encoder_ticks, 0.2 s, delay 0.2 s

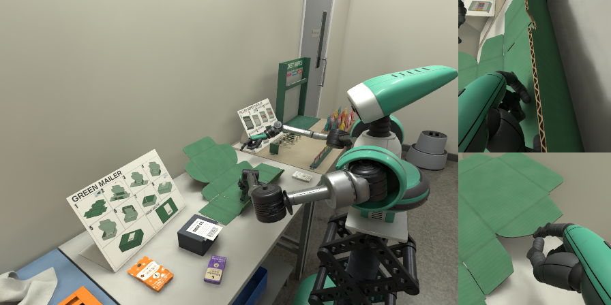R joints 52 45 -35 65 95 -51 -31, 651 -290 82, 15 38 -91, 86 40 31, 0, tips 33 78 95, 29 110 121, 6 40 64, -10 37 59, -22 37 54. L joints 81 36 -96 93 69 -34 -20, 538 21 1, 33 7 -94, -22 98 -1, 30, tips 16 -16 107, 16 -78 108, 6 -44 74, -10 -40 66, -22 -39 59. Torso joints 266. Base. Camera 54 990 758, 46 -78 -43, -86 -50 -1
2639,2565,1650,2792,3133,1469,1693,0,33,78,95,29,110,121,6,40,64,-10,37,59,-22,37,54,2965,2461,951,3111,2835,1659,1820,30,16,-16,107,16,-78,108,6,-44,74,-10,-40,66,-22,-39,59,266,0,0,2048

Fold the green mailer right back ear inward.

2580,2542,1647,2786,3095,1537,1476,0,33,78,95,29,110,121,6,39,64,-10,37,59,-22,37,54,2951,2452,943,3089,2841,1673,1804,34,16,-14,108,15,-82,110,6,-44,75,-10,-40,66,-21,-39,60,265,0,0,2048
